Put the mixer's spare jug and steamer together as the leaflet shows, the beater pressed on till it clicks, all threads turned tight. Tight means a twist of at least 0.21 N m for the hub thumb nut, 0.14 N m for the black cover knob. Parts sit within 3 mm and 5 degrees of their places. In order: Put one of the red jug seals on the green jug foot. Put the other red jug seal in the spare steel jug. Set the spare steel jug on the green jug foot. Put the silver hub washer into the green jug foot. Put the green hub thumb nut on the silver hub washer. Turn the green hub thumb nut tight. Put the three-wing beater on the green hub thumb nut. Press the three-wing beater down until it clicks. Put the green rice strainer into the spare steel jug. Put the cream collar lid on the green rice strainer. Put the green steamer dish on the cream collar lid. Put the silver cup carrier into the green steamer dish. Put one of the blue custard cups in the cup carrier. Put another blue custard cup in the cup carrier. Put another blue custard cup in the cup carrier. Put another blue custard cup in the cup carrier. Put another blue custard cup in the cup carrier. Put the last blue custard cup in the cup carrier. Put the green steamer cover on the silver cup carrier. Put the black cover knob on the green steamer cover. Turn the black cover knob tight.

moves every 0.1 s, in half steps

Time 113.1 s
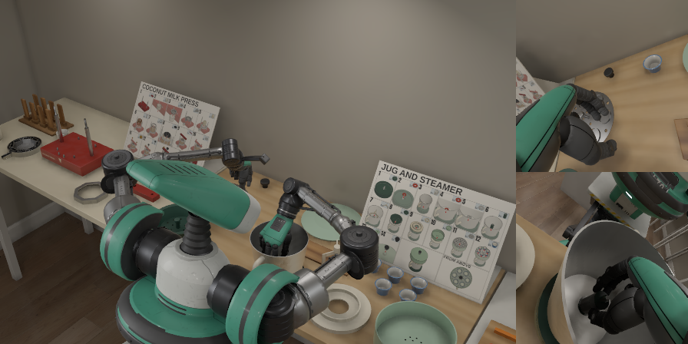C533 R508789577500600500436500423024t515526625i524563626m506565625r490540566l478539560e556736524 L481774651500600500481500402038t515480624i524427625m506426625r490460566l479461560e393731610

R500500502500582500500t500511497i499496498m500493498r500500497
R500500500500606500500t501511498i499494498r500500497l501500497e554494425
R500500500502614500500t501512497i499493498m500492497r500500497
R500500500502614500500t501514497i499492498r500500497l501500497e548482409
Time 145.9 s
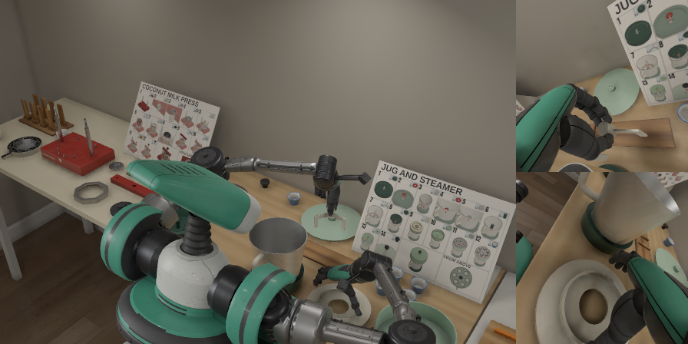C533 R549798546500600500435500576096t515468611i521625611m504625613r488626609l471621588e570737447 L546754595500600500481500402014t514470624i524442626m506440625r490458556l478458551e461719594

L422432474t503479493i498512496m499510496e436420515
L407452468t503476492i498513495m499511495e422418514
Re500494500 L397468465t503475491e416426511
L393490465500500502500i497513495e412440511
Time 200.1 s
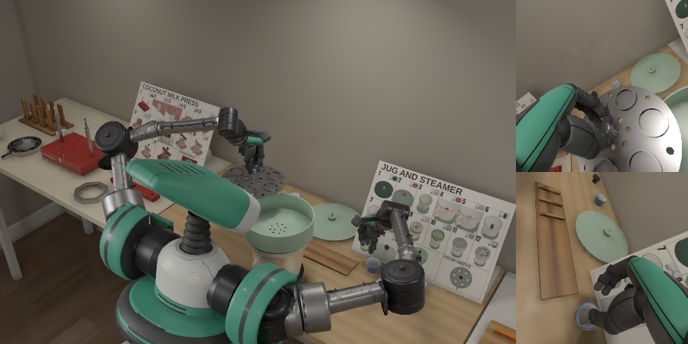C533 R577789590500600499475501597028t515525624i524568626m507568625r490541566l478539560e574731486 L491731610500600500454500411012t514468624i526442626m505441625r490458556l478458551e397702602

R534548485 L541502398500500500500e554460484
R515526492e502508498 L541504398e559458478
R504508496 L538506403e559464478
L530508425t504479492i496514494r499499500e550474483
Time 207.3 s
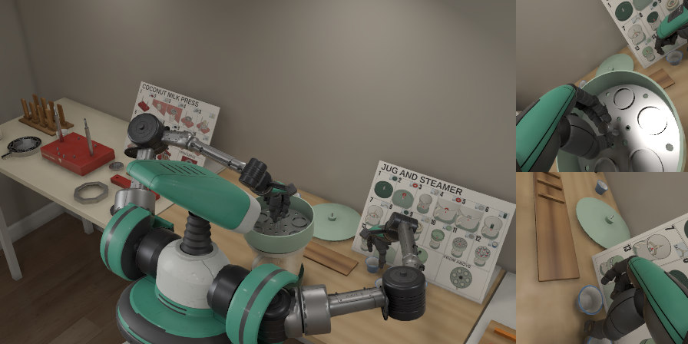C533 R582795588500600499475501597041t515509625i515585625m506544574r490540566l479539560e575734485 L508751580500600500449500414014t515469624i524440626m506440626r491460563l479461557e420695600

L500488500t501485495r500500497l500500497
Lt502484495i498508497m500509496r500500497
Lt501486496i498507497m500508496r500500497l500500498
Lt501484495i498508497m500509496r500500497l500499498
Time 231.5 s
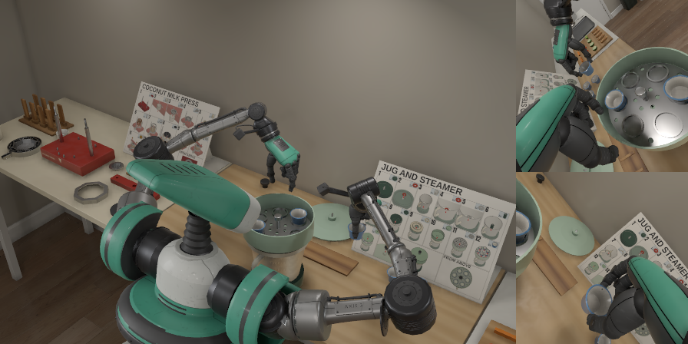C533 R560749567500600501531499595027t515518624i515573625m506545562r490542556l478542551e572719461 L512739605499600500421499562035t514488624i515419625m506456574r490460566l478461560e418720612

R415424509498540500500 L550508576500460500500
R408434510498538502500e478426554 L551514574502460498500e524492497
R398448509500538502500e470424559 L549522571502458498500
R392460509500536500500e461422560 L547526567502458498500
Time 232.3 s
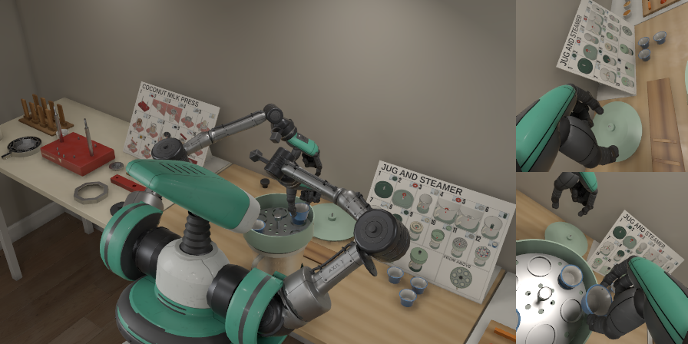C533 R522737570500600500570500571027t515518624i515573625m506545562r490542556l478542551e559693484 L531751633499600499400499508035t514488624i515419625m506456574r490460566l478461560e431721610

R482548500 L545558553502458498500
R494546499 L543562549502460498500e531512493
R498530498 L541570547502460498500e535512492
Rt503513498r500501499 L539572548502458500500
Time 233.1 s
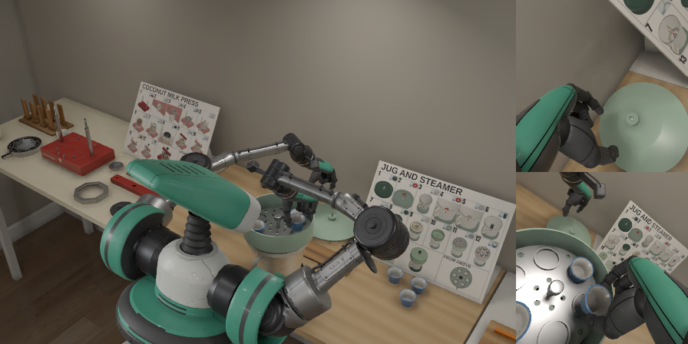C533 R521745570500600500572500570027t517518624i515573625m506545562r490543555l478542551e559694487 L547781652499600499412499453035t514488624i515419625m506456574r490460566l478461560e448730605

L520586522502470500500
Rt500514498 L509564511502478500500
R500498500 L504534502
hold
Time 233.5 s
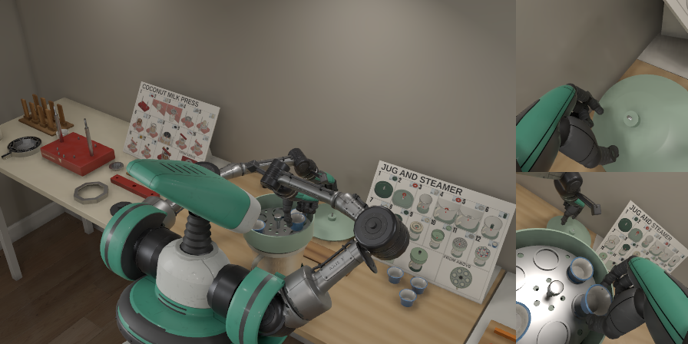C533 R521745570500600500572500570027t516518624i515573625m506545562r490543555l478542551e559694487 L548792654499600500419500442035t514488624i515419625m506456574r490460566l478461560e454737602

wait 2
Li500499500m500500501
Lt500505501i501492501m499499511
Lt500514501i505484501m498488533
Lt501520499i505482500m499459546
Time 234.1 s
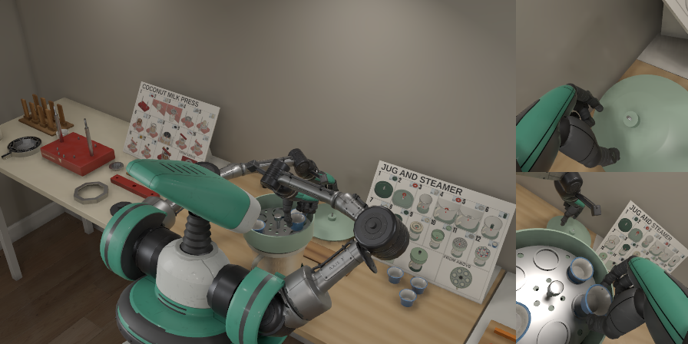C533 R521745570500600500572500570027t516518624i515573625m506545562r490543555l478542551e559694487 L549792654499600500419500442047t514494626i517410627m505455590r490460566l478461560e454737602

Lt501518498i506485498m501445535
Li504491498m502457516
Li503496499m501475502
hold
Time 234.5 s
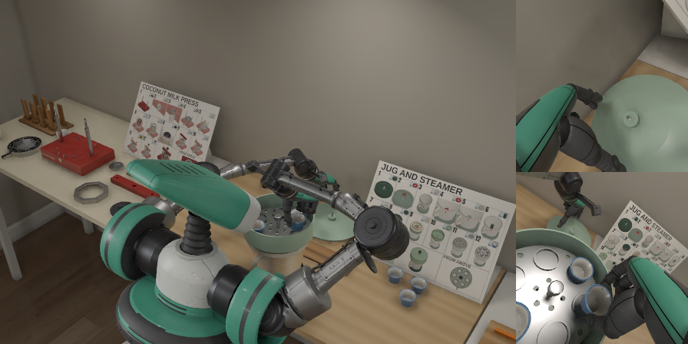C533 R521745570500600500572500570027t516518624i515573625m506545562r490543555l478542551e559694487 L549792654499600500419500442096t515511623i523394624m506399626r490460566l478461560e454737602

Lm500495499
R500508500 Lt500491501i500506501m500505499
R500524500 Lt500485501i500511501m500511499
R500532500e500502504 Lt500485501i500512501m500512500
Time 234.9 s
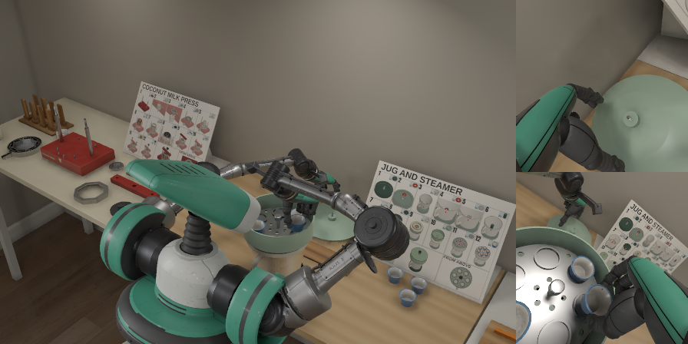C533 R521747570500600500572500570027t516518624i515573625m506545562r490543555l478542551e560694488 L548792654500600500419500442087t516503624i524401626m506401625r490460566l478461560e454737602

R500528500 Lt499487500i500511500m500512500
R498522498 Lt499487500i500511500m500512500
R498518498 Lt500488500i500510500m500512500
R500514500t500507499i500494499 Lt500494500i500511500m500512500
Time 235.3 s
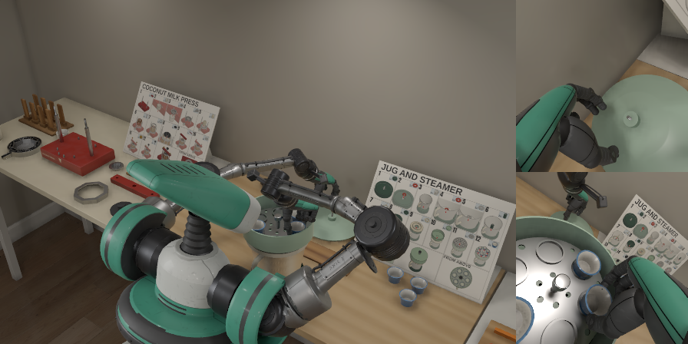C533 R521753570500600500572500569027t516518624i515573625m506545562r490543555l478542551e560695488 L548792654500600500419500442055t515486624i524416626m506416625r490460566l478461560e454737602

Rt501500500i500499500 Lt500497500i500504500m500505500
Rt500499500i500501500 Lt500498500i500505500m500504500
Rt500499500i500502500 Lt500498500i500502500m500501500
Rt500498500i500502500 Lt500499500i500503500m500502500
Rt500497500i500502500 Lt500498500i500502500m500502500
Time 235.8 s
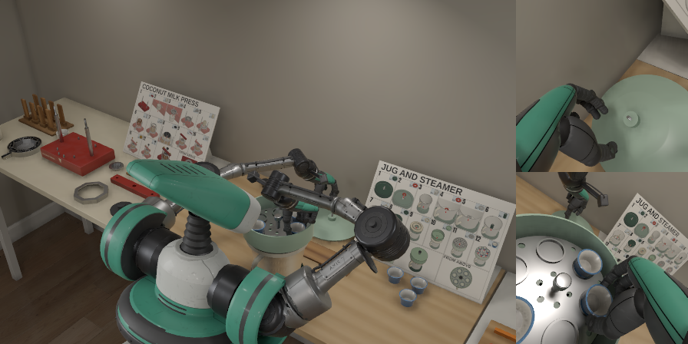C533 R521754570500600500572500570030t516516624i515576625m506545562r490543555l478542551e560695489 L548792654499600500419500442044t515482624i524423626m506424625r490460566l478461560e454737602

R500498500500500498500t499496500i500505500m500499504r500499504l500499503 Lt500499500i500501500m500501500
Rt499498500m500499506
Rm500500507r500498506l501498505 Lt500501500m500499500
Rm500500506r500499504l500499503
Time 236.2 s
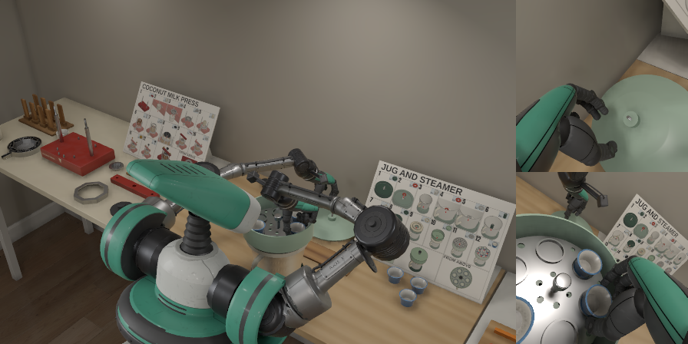C533 R521753570500600500572500570035t515512624i515580625m506544568r490541560l478540554e560695489 L548792654500600500419500442042t515482624i524425626m506425625r490460566l478461560e454737602

Rm500500505r500500504l500500503
Rr500501503l500500502
Rm500500502r500500502
Rr500500502l501500501
Rr500499501l501500501
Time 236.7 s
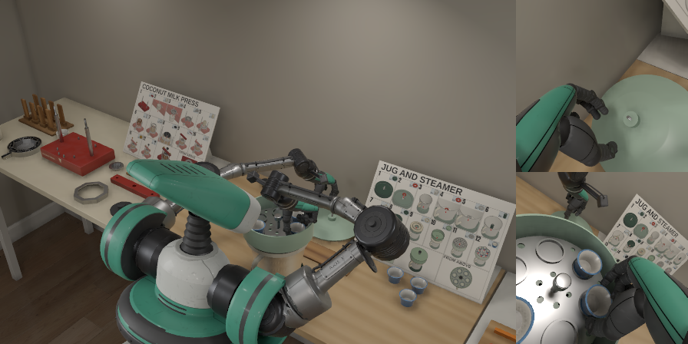C533 R521753570500600500572500570035t515512624i515581625m506544574r490541565l478540558e560695489 L549792654500600500419500442043t515482624i524425626m506424625r490460566l478461560e454737602

R498488498r500499501 L489500507e491492505
R498464500l500499501 L474500519
R502442500t500496500i500505500 L463498528
R510434501 L461498530
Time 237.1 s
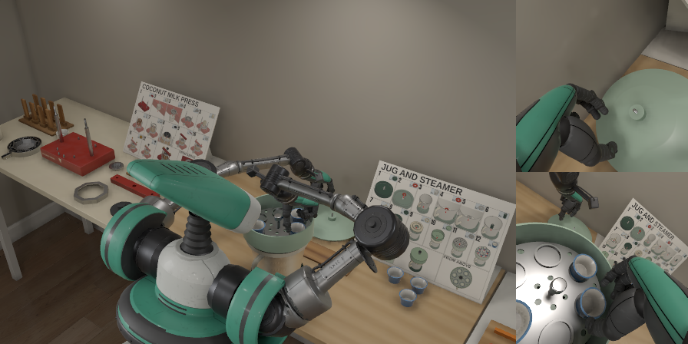C533 R521747570500600500572500570036t515512624i515582625m506544574r490540566l478539559e559694487 L544792658500600500419500442043t515482624i524425626m506424625r490460566l478461560e450736604

R530444501500502500500 L472498521
R558464500 L487500511
R586490501500504500500e520522464
R604510503500506500500e526532461
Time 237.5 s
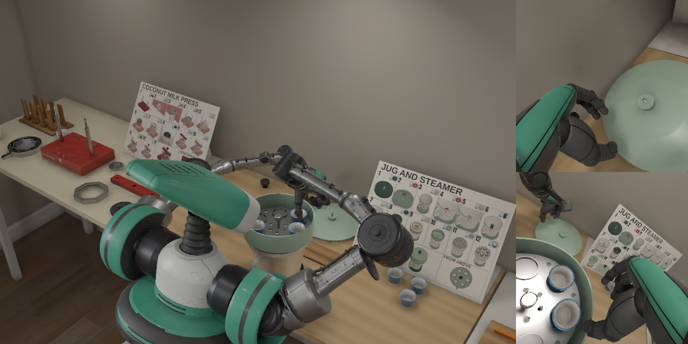C533 R532739571500600500573500568041t515509624i515585625m506544574r490540566l478539559e561696482 L540793661500600500419500442043t515482624i524425626m506424625r490460566l478461560e447736606

R608528503500506500500e528538465
R606540505500506500500e527540469
R598552504
R594562506500506498500
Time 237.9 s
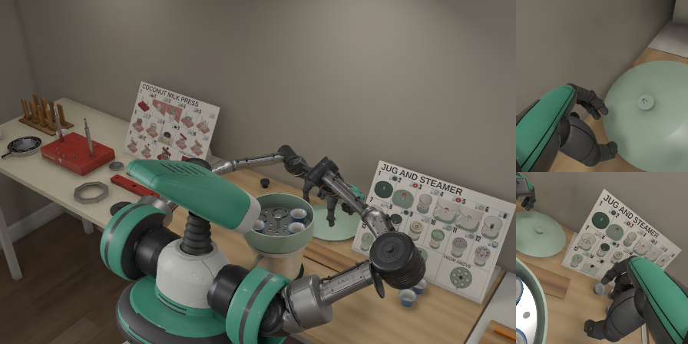C533 R553747572499600500575501566041t515509624i515585625m506544574r490540566l478539559e567704476 L540792660500600500419500442043t515482624i524425626m506424625r490460566l478461560e447736606

R590572505500506498500
R586578507502506498500
R578582508502506500500e514536497
R574586508500506500500e512530503
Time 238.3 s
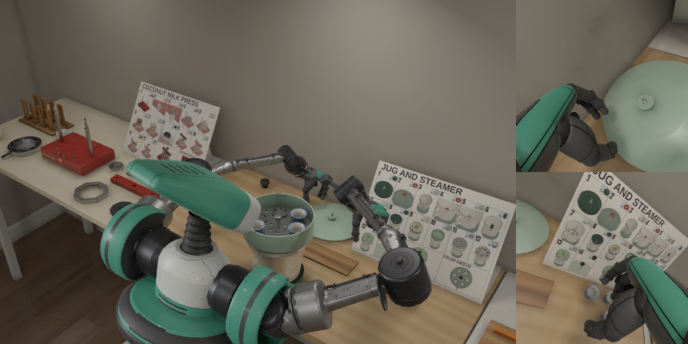C533 R572762574499600500578501562041t515509624i515585625m506544574r490540566l478539559e571712474 L541793660499600500419500442043t515482624i524425626m506424625r490460566l478461560e447736606

R571588510500506498500e511532507 L498498500
R571590510502506498500e511534511
R567590509e509530513
R565586509
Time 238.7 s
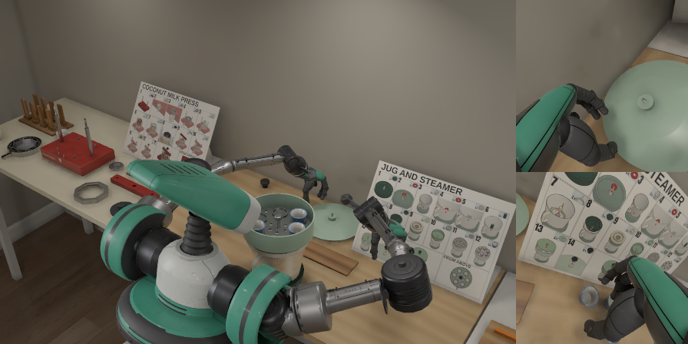C533 R586781576499600500580501559041t515509624i515585625m506544574r490540566l478539559e573719476 L540792660500600500419500442043t515482624i524425626m506424625r490460566l478461560e447736606

R555578508502502498500
R540560506
R520536504
R508516501
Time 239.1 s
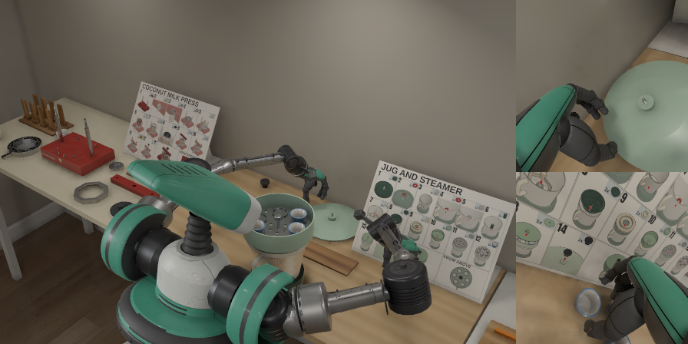C533 R596794577500600500581500559041t515509624i515585625m506544574r490540566l478539559e574724479 L540792661499600500419500442043t515482624i524425626m506424625r490460566l478461560e447736606

R500504500500500500500
hold
hold
R498514502
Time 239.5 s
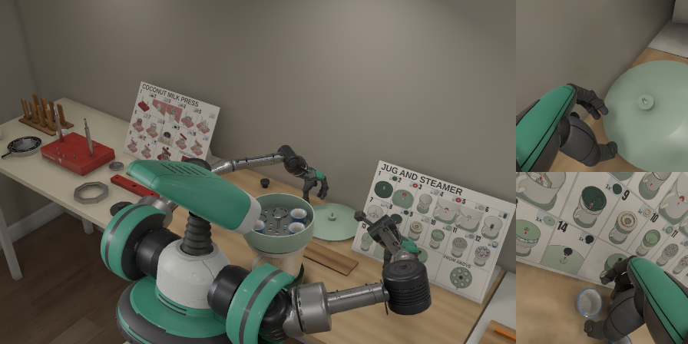C533 R596795577500600500581500559041t515509624i515585625m506544574r490540566l478539559e574724479 L540792660499600500419500442043t515482624i524425626m506424625r490460566l478461560e447736606

R498530504
R500536502
R500528500
R500516500
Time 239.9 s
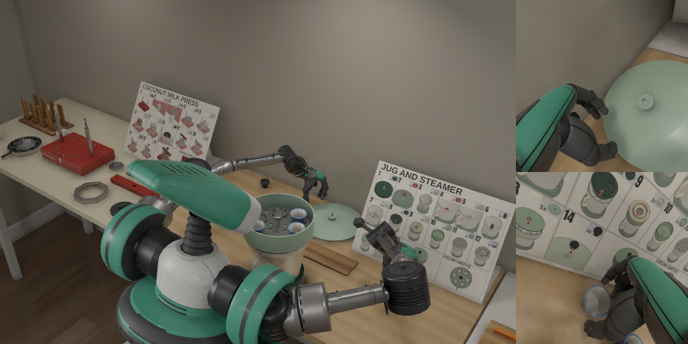C533 R596801578500600500581500559041t515509624i515585625m506544574r490540566l478539559e574726481 L540792660499600500419500442043t515482624i524425626m506424625r490460566l478461560e447736606

hold
hold
Rt500504500i500497500
R498500498t500506500i500495500
Ri500495500
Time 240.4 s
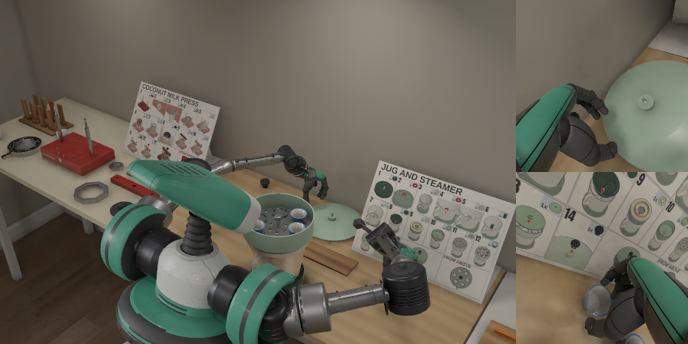C533 R595802578500600500581500559035t515513624i515582625m506544574r490540566l478539559e575727481 L540792660499600500419500442043t515482624i524425626m506424625r490460566l478461560e447736606

Rt500504500i500495500
R500498500t500503500i500495500
Rt500503500i500495500
Rt500503500i500495500
Rt500501500i500498500
Rt501507499i501494499m500500499r500500499l501500499
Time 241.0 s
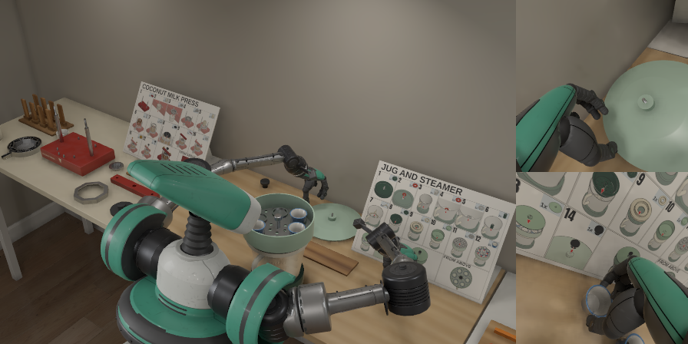C533 R596801578500600500581500559030t515516624i515576626m506544574r490540566l478539559e575727481 L540792660499600500419500442043t515482624i524425626m506424625r490460566l478461560e447736606

Rt501512498i501489498m500500497r500500497l501500497
Rt501513498i501488498
Rt501513498i501486498m500500497r500500497l501500497
Rm500500497r500500497
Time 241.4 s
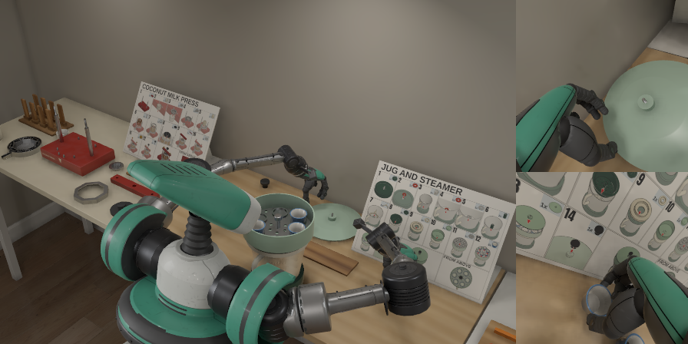C533 R595801578500600500581500559027t515518624i515575625m506544571r490540563l479539556e575727481 L540792660499600500419500442043t515482624i524425626m506424625r490460566l478461560e447736606

Rm500500497l501501498
Rm500500497r500500497l500500498
R500496500
R498476500t500513498m500500497r500501497l500500498
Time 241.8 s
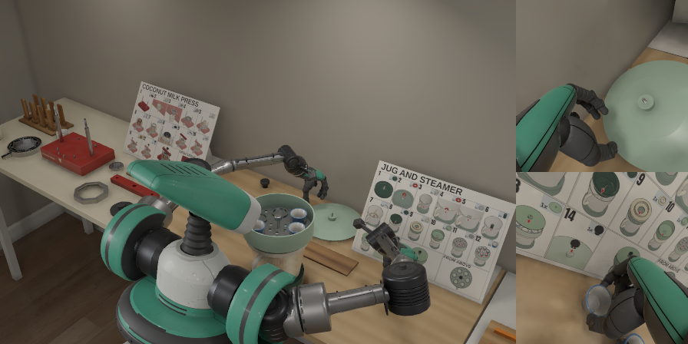C533 R595801578500600500581500559027t515517624i515575625m506544567r490540559l479539554e575727481 L540792660499600500419500442043t515482624i524425626m506424625r490460566l478461560e447736606

R496450502
R483422504m500500497l500501499
R469406505
R455398509500496500500m500501498r500501499l500501499e491460493
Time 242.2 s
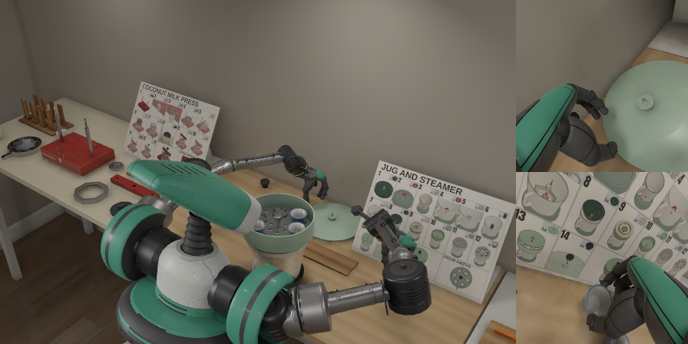C533 R592787578500600500581500559027t515517624i515575625m506544564r490541558l479540552e574723479 L540792660499600500419500442043t515482624i524425626m506424625r490460566l478461560e447736606

R447400510500494500500
R438402514500494500500
R432410513498494500500r499501499l500501499
R430412515498492500500
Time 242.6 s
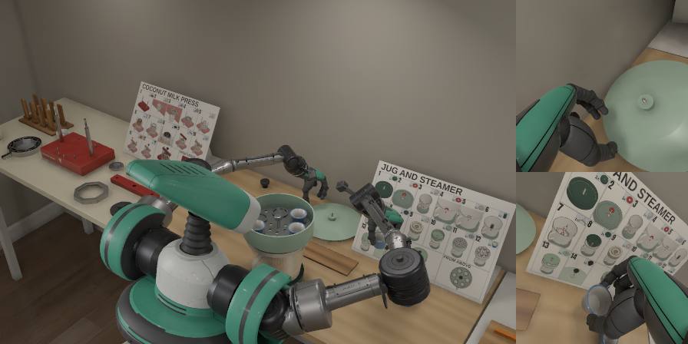C533 R580768580500600500578499562028t515517624i515575625m506545563r490542557l478541551e572715479 L540792660499600500419500442043t515482624i524425626m506424625r490460566l478461560e447736606

R426414514500490500500e482456516
R424416514500490502500
R420418516500492502500
R414426515500492500500
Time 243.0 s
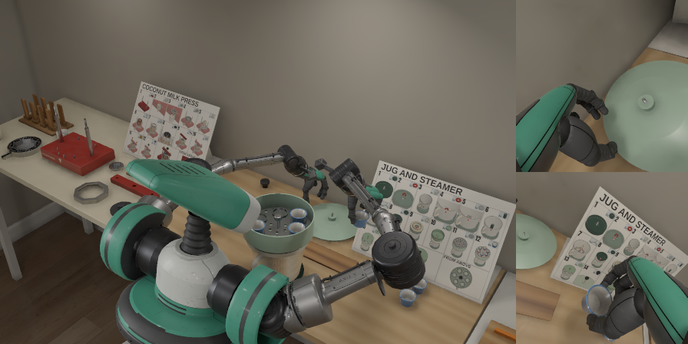C533 R564750583500600500574500567028t515517624i515575625m506545563r490542556l478542551e568707483 L540792660499600500419500442043t515482624i524425626m506424625r490460566l478461560e447736606

R410432515500492500500
R406438514500492500500e471460531
R402446514500492502500e466458535
R396456513500492502500e466462539
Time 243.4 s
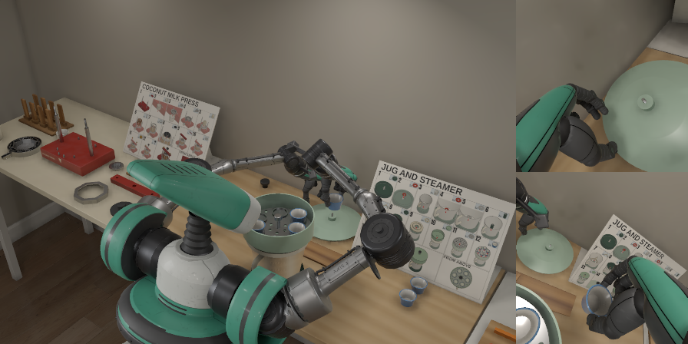C533 R545738586500600501570499571028t515517624i515575625m506545563r490542556l478542551e562699489 L540793660499600500419500442043t515482624i524425626m506424625r490460566l478461560e447736606

R394464513500492500500e464466540
R390480513500492500500e461470544
R388492510500494500500e459472546
R388500510500496502500e455472548
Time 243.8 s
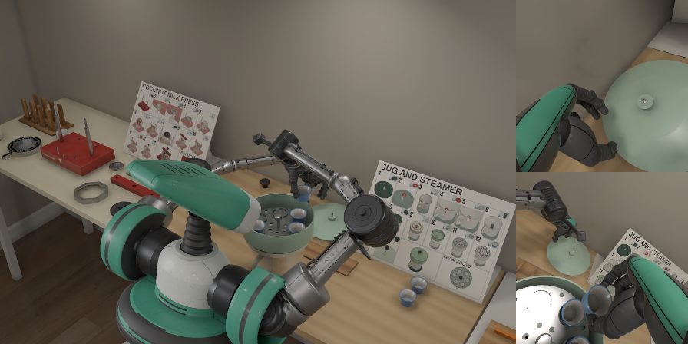C533 R522733588501600500567499575028t515517624i515575625m506545563r490542556l478542551e554692498 L540792661499600500419500442043t515482624i524425626m506424625r490460566l478461560e447736606

R389508508e448476551
R392514509e446480551
R401518508500500500500
R427524504
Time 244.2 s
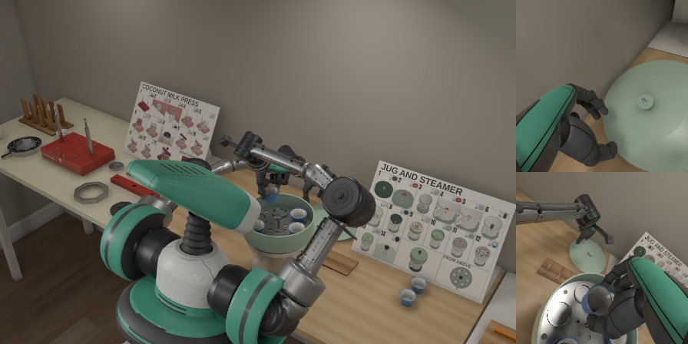C533 R500736589500600500566500575028t515517624i515575625m506545563r490542556l478542551e543688508 L540792661499600500419500442043t515482624i524425626m506424625r490460566l478461560e447736606

R454532501
R480538500
R494540499
R500526500
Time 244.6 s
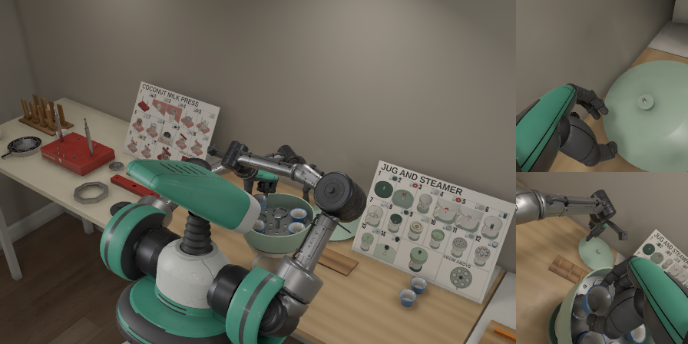C533 R494743590500600500566500575028t515517624i515575625m506545563r490542556l478542551e541689513 L540792660499600500419500442043t515482624i524425626m506424625r490460566l478461560e447736606

R500510500
hold
hold
R500514498
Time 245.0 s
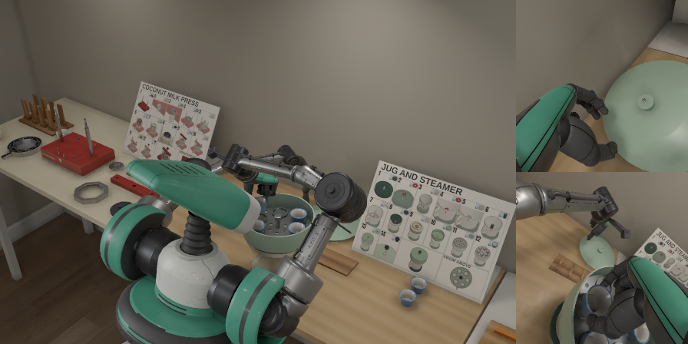C533 R494745590500600500566500575028t515517624i515575625m506545563r490542556l478542551e541689513 L540792660499600500419500442043t515482624i524425626m506424625r490460566l478461560e447736606

R498530500
R498534500e497504506
R498526498
R500520498
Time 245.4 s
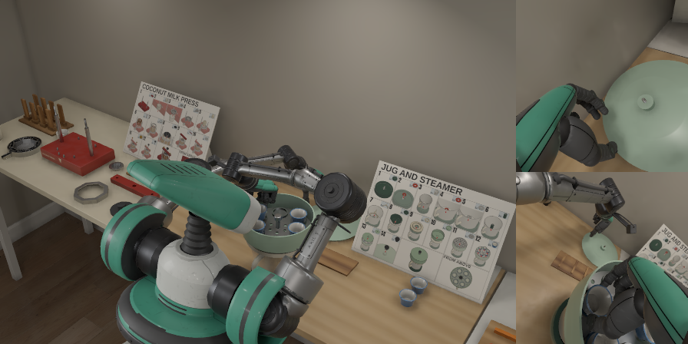C533 R494751590500600500566500575028t515517624i515575625m506545563r490542556l478542551e541690514 L540793660499600500419500442043t515482624i524425626m506424625r490460566l478461560e447736606

R500514500t500510499i502490499r500501500
R500508500t500503500i501497500
Rt500499500i500501500r500499500
Rt500499500r500499500
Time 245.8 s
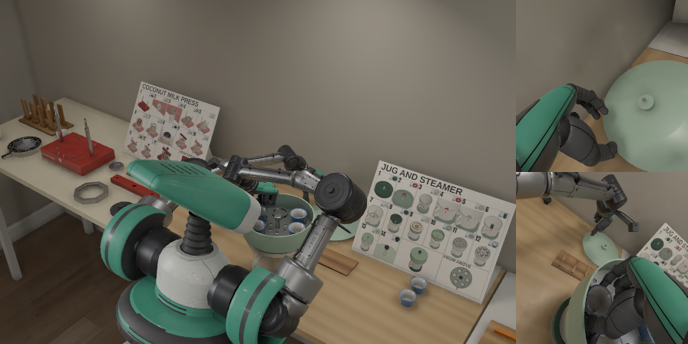C533 R494753590500600500566500575030t515516624i515576626m506545563r490542556l478542551e541691515 L540792661499600500419500442043t515482624i524425626m506424625r490460566l478461560e447736606

Rt500498500i499501500
Rt500498500i499502500
Rt500496500i500504500
Rt500498500m500500501l500500501
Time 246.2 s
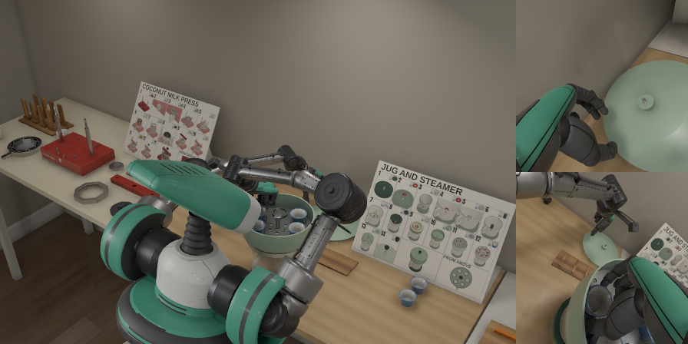C533 R494753590500600500566500575035t515513624i515580626m506545563r490542556l478542551e541691515 L540792660499600500419500442043t515482624i524425626m506424625r490460566l478461560e447736606

Rm500499505r500498503l500500503
Rm500498507r500499506l500499503
Rm500499507l501498505
Rm500500506r500500503l501499503
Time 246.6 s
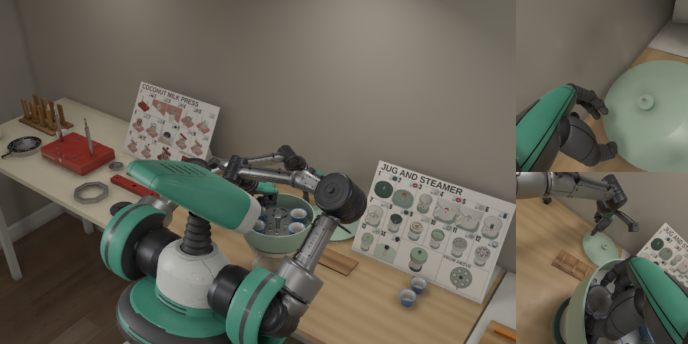C533 R494753590500600500566500575035t515513624i515581626m506543570r490540562l478540555e541691515 L540792660499600500419500442043t515482624i524425626m506424625r490460566l478461560e447736606

Rr500500502l501498503
Rm500500503r500500502l501499503
Rr500500502
R500496500r500500502
R500476500r500500502l500500501
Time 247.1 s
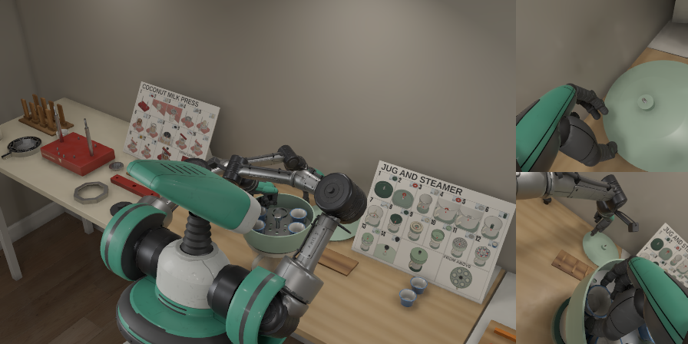C533 R494753590500600500566500575035t515513624i515581626m506543574r490540565l479539559e541691515 L540792660499600500419500442043t515482624i524425626m506424625r490460566l478461560e447736606

R500452498t500497500i500503500
R506430497t500496500i500505500
R519424492e505482472
R542436482500494500500e525490456
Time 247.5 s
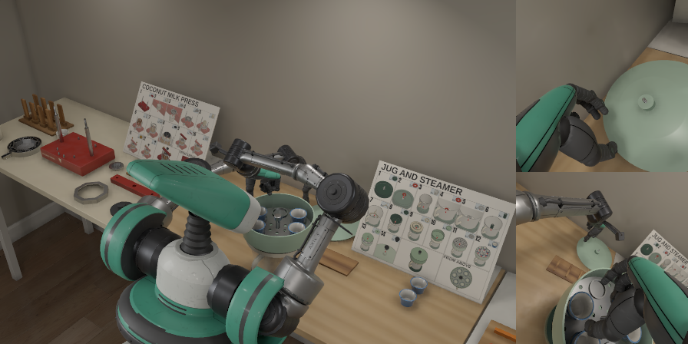C533 R496739589500600500566500575040t514509624i515585626m506543574r490540566l479539559e541688511 L540792661500600500419500442043t515482624i524425626m506424625r490460566l478461560e447736606

R567456471500488500500e548504441
R588482463500484500500e570522429
R601496458500480500500e575536419
R605510455500478500500e575548413
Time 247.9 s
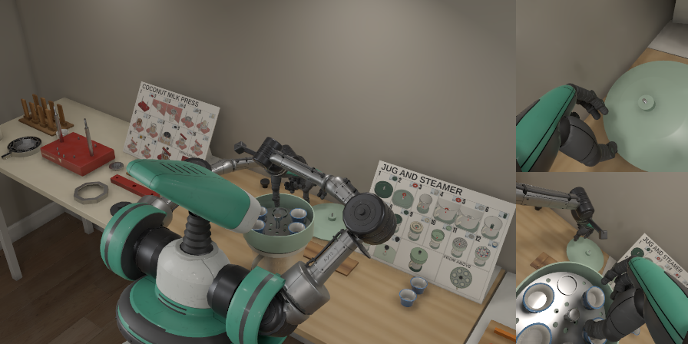C533 R515735581500600501556500583041t514509624i515586626m506543574r490540566l479539559e554691497 L540792660500600500419500442043t515482624i524425626m506424625r490460566l478461560e447736606

R603518455498476500500e568556411
R603522457500476500500e558562410
R601530458500476500500e548566410
R601534458500474500500
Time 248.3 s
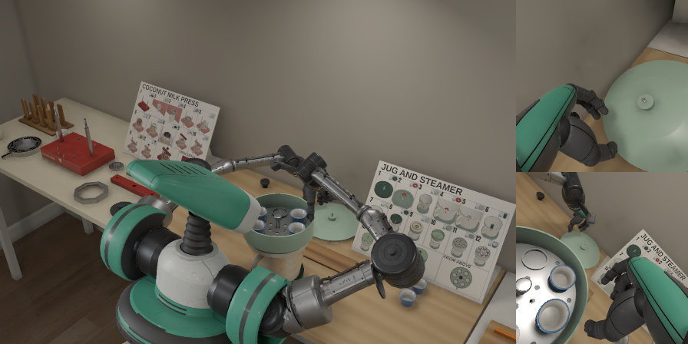C533 R536741573500600501540500591041t514509624i515586626m506543574r490540566l479539559e567704478 L540792660499600500419500442043t515482624i524425626m506424625r490460566l478461560e447736606

R599536460500474500500
R599544460500474500500
R597548462500474500500
R594554464498472500500
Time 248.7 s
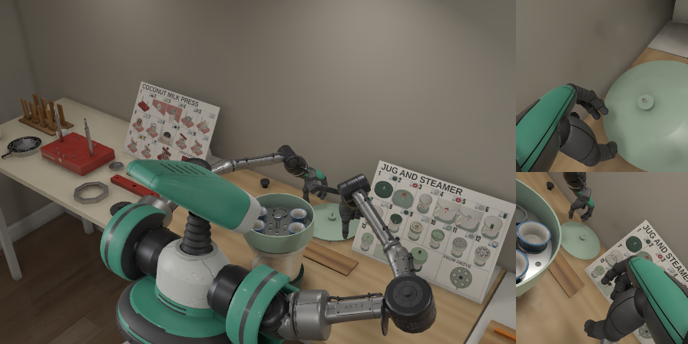C533 R557750565499600500522500597041t514509624i515586626m506543574r490540566l479539559e572719462 L540792660499600500419500442043t515482624i524425626m506424625r490460566l478461560e447736606

R590558467500474498500
R588564471500474498500
R583570473500476500500
R579578474500476500500e497528476
